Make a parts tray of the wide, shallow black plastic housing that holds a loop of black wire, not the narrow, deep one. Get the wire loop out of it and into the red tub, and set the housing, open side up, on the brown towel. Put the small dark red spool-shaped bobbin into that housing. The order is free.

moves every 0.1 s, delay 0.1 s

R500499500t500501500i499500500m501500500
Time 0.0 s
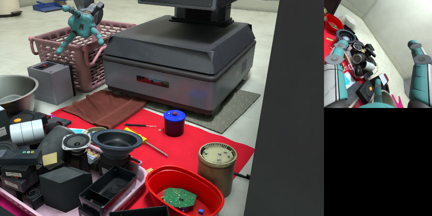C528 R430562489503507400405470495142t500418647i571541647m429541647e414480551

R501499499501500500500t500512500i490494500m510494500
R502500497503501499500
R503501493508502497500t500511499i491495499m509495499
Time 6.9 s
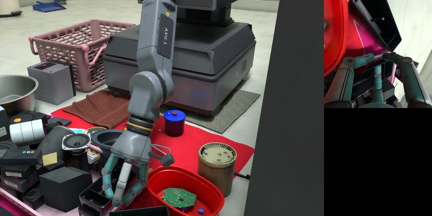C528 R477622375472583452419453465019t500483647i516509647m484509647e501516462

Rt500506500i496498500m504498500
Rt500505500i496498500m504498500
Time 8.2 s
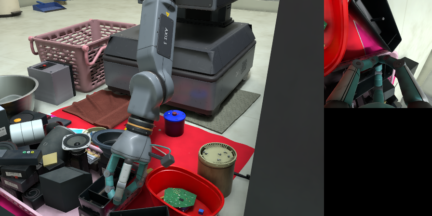C528 R477622375472583452419453465000t500495646i506504646m492506647e501516462

R500490498
R499481495498499501500
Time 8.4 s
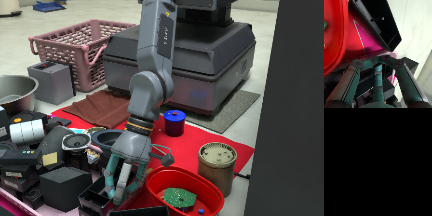C528 R477621375472583452419453465000t500496646i506504646m492506647e501514461

R499473491497500502500
R502465486496500503500
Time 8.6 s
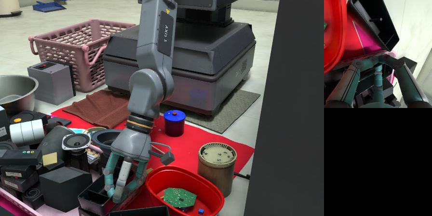C528 R476618374472583451420452465000t500496646i506504646m492506647e501510460

R506462483496500503500
R511461484496500503500
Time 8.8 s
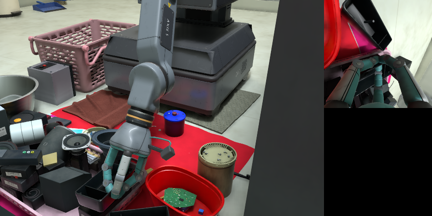C528 R477613371470581449420450466000t500496646i506504646m492506647e502505459

R514465488496500503500
R513472493496500502500
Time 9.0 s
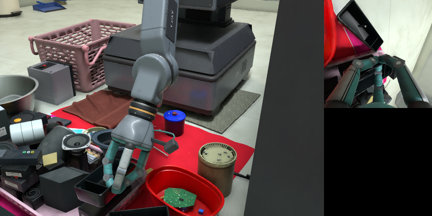C528 R479606368469579447421448468000t500496646i506504646m492506647e504500457

R510480496
R505489499
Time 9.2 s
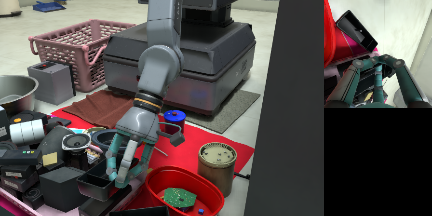C528 R481602367468578446422446469000t500496646i506504646m492506647e505496457

hold
hold
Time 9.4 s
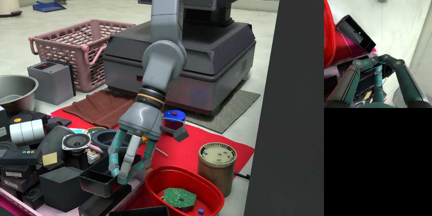C528 R482600367468577445422446469000t500496646i506504646m492506647e506495456

R500498500
hold
hold
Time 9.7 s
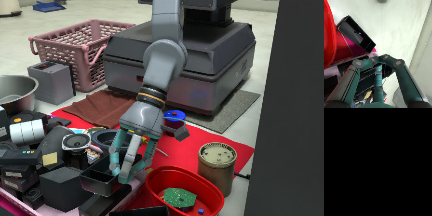C528 R482600367468577445422446469000t500496646i506504646m492506647e506495456

R502498500499501498500
R505497501499502494500
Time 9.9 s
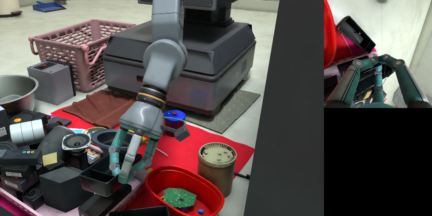C528 R482600367468577445422446469000t500496646i506504646m492506647e506495456

R510496501498504487500
R515495502497506481500
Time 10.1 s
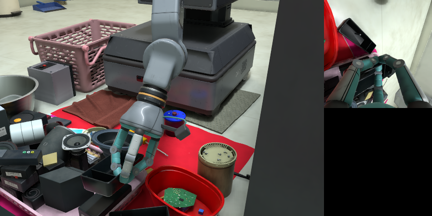C528 R484600367472579445418451471000t500496646i506504646m492506647e505494456

R521495502495508474500
R525494503494510469500
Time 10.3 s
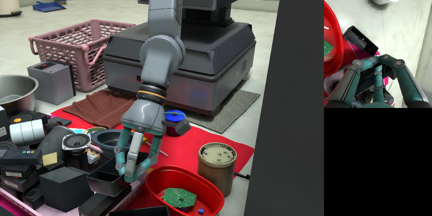C528 R486599367478580445413458475000t500496646i506504646m492506647e505493456

R528495504494512465500
R529494504493512464500
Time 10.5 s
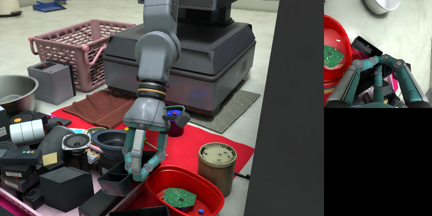C528 R492598368493582443404480483000t500496646i506504646m492506647e502489456

R530494504493513464500
R530494504492513465500
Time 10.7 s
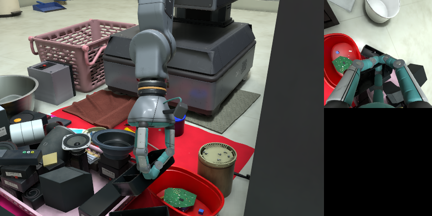C528 R498598368506580440400501491000t500496646i506504646m492506647e500487456

R530494504493513465500
R530494504493514465500
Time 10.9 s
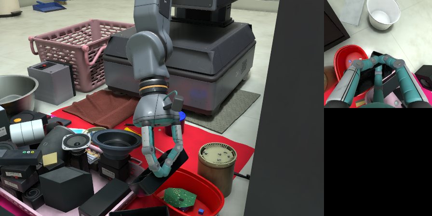C528 R503597369517575436402521499000t500496646i506504646m492506647e499487456

R528495504493514465500
R526496505492515465500
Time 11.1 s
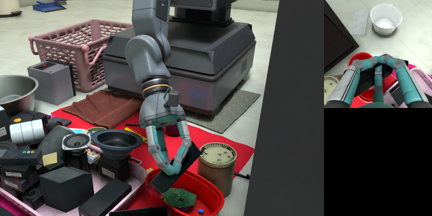C528 R509596370526569432409541506000t500496646i506504646m492506647e498488457

R518499506492516466500
R511501507492517466500
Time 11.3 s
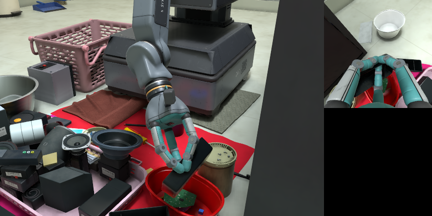C528 R513595371533560427420559512000t500496646i506504646m492506647e498491457

R501503508492518467500
R495505509491519468500
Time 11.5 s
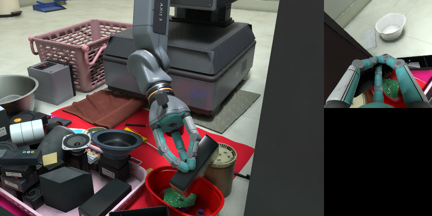C528 R514596372536550421435574517000t500496646i506504646m492506647e497495457

R489507510490521469500
R487508511489521470500
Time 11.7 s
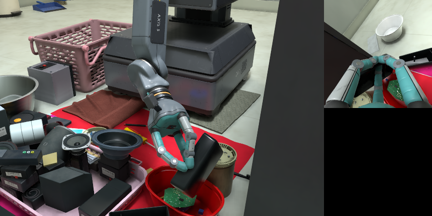C528 R512596373535539415453586520000t500496646i506504646m492506647e496500458

R486508511487521471500
R486507510485520473500
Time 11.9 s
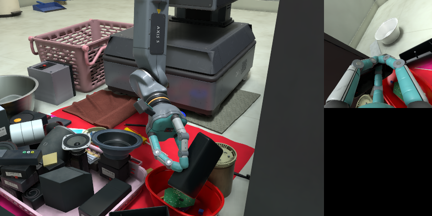C528 R509598375529528409471594520000t500496646i506504646m492506647e496507460

R487507509483518476500
R489507509482515479500
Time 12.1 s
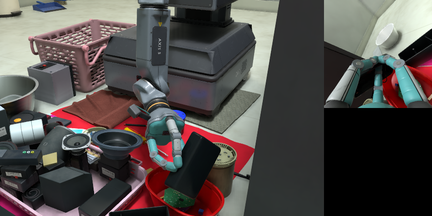C528 R507599376522516404488598513000t500496646i506504646m492506647e497515462

R491506508483512484500
R494504506485509488500
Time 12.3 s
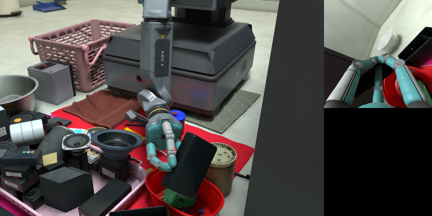C528 R505600377517507402498600506000t500496646i506504646m492506647e498519463

R496500503492505494500
R499498501499501498500
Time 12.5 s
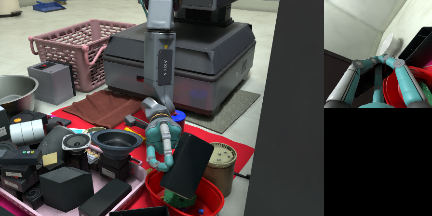C528 R504601378512497401505600497000t500496646i506504646m492507647e500529467

R500494499507496503500
R502492497512492508500
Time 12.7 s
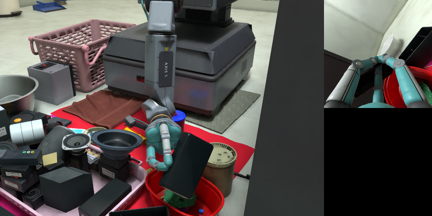C528 R504600378513499401505600500000t500496646i506504646m492507647e500527466

R503488496516488513500
R504486495517485517500
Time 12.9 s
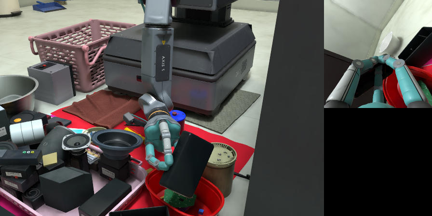C528 R505599377518509402497600508000t500496646i506504646m492507647e497519463

R504484495517482521500
R504484495516480524500
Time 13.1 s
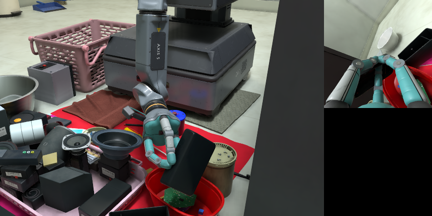C528 R506597376526521406484597517000t500496646i506504646m492507647e494510461

R505484495515478527500
R504484496513478528500
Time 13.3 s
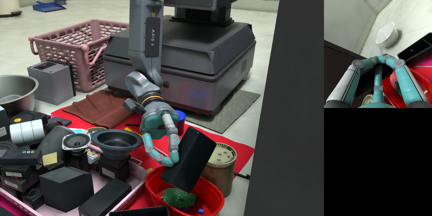C528 R507595376533533412467592522000t500496646i506504646m492507647e492501459

R503486500512478529500
R502488504512479530500
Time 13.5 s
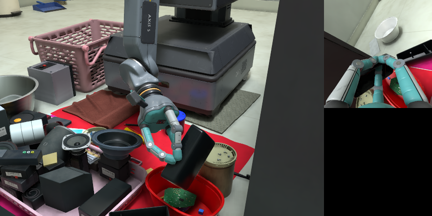C528 R508593375538545419449583522000t500496646i506504646m492507647e491493458

R501490508512479530500
R500491511511479530500
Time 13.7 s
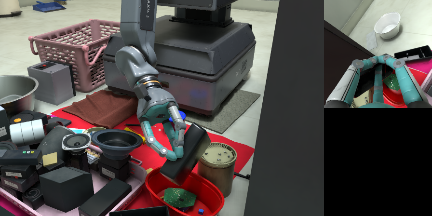C528 R508592377538557427432570520000t500496646i506504646m492507647e492486458

R499492513511479530500
R499493514510479531500
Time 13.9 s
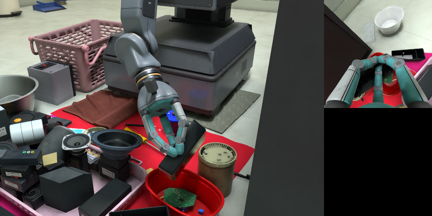C528 R508591379535567435418556514000t500496646i506504646m492507647e493480458

R499494514509479531500
R500494514509479531500
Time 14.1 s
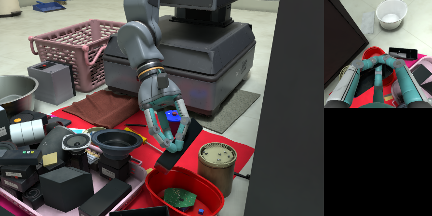C528 R507590382529577443408539505000t500496646i506504646m492507647e496475457

R500494514508480531500
R500494514507479531500
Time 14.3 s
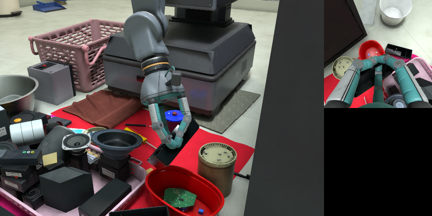C528 R507590384521584449402521495000t500496646i506504646m492506647e499471457

R500495514507479531500
R500495514506479530500
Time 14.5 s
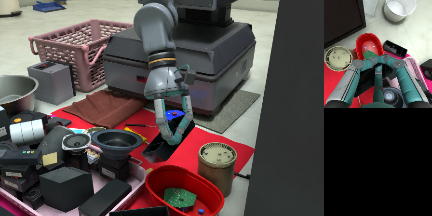C528 R506589387511588454402503482000t500496646i506504646m492506647e503468457

R501496513505481527500
R500496512504484523500
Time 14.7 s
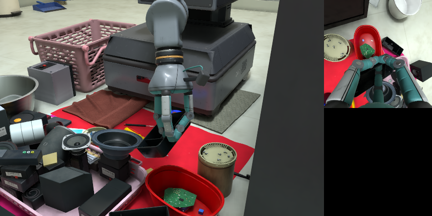C528 R506589389501590457405487471000t500496646i506504646m492506647e507465457

R501497509503488518500
R500497506502492512500
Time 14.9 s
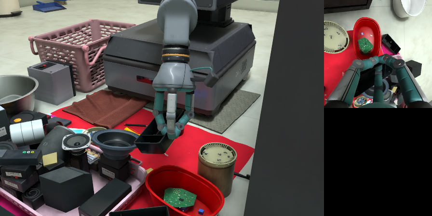C528 R506589391493591459410476462000t500496646i506504646m492506647e511464457

hold
hold
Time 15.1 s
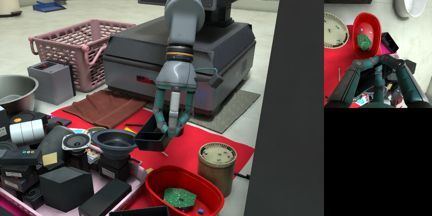C528 R506588391490591459413472459000t500496646i506504646m492506647e512464457

R500499502500500501500
hold
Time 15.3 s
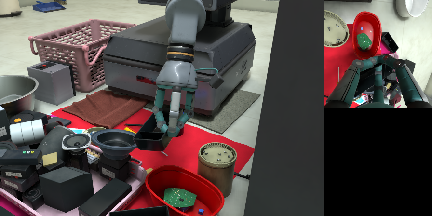C528 R506588391490591459413472459000t500496646i506504646m492506647e512464457

hold
hold
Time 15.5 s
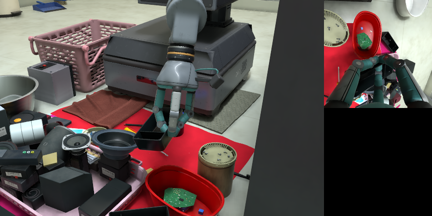C528 R506588392489591459413471459000t500496646i506504646m492506647e512464457

R497499505501501500500
R493499512502503501500
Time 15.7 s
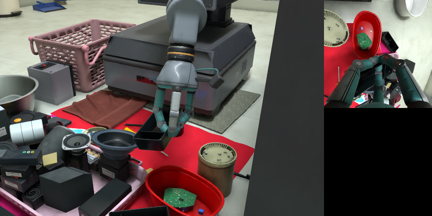C528 R506588392489591459413472459000t500496646i506504646m492506647e512464457

R486499523503507503500
R480500534504510505500
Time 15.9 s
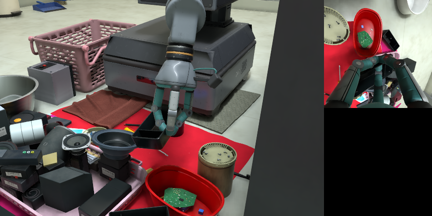C528 R504589395487591461412471461000t500496646i506504646m492506647e512463458

R472500547506513507500
R466500556506515508500
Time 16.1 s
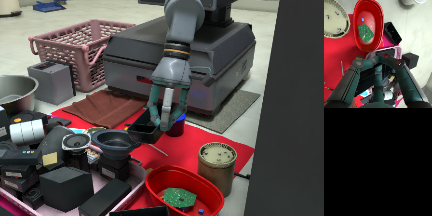C528 R499589402481592465411469467000t500496646i506504646m492506647e511461458

R462501563506517509500
R461501566505518509500
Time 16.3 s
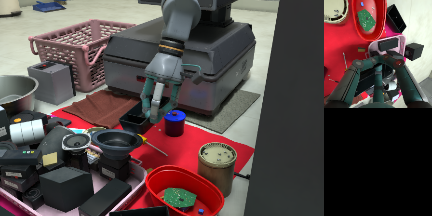C528 R492589412474592470410466474000t500496646i506504646m492506647e509458459

R461502567505517509500
R460503567504517509500
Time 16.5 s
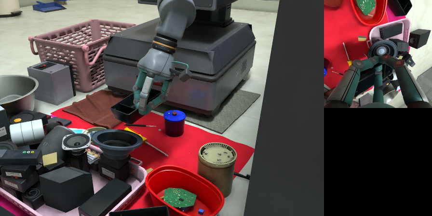C528 R485590423466591476409461483000t500496646i506504646m492506647e507457459

R460506566503517508500
R460509566503516508500
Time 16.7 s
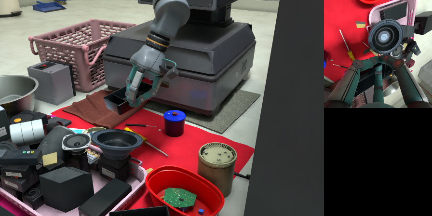C528 R477590434459589481410457491000t500496646i506504646m492506647e504457460

R461514565503516507500
R461517565503516506500
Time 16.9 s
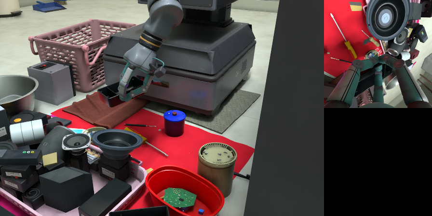C528 R470593446454588486411454499000t500496646i506504646m492506647e499459460

R462520564502517504500
R462521564501517504500
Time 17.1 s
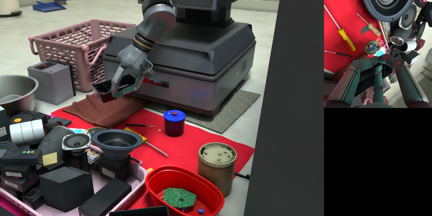C528 R463596457451587492413451507000t500496646i506504646m492506647e493463460

R462522563500518503500
R462523562499519503500
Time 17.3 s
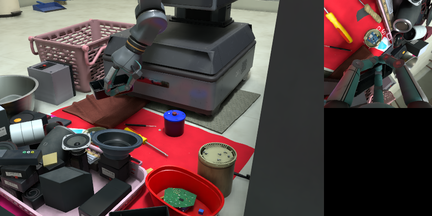C528 R456600467449586497415450516000t500496646i506504646m492506647e485468461

R463525560498520503500
R465527557497519503500
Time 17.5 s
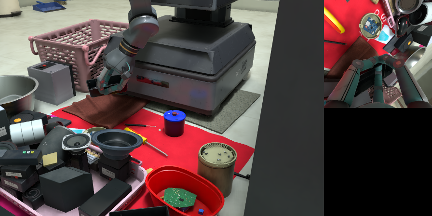C528 R449604478448585503418449526000t500496646i506504646m492506647e476474463

R469531553497518503500
R472535547497517502500
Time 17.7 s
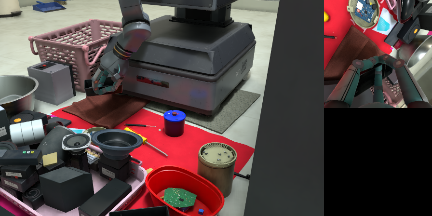C528 R443609487447584507423448536000t500496646i506504646m492506647e467480466

R477539538497514502500
R482540530497511502500
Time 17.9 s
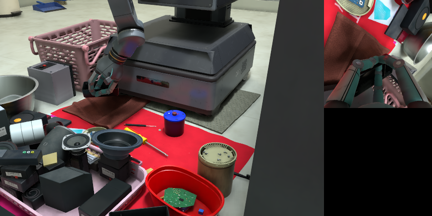C528 R438616494447584510427448544000t500496646i506504646m492506647e460488471

R487538522498508502500
R491534516498506501500
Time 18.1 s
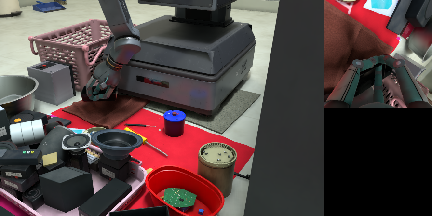C528 R435623499446584512430448549000t500496646i506504646m492506647e457495474

R495527509
R498520504
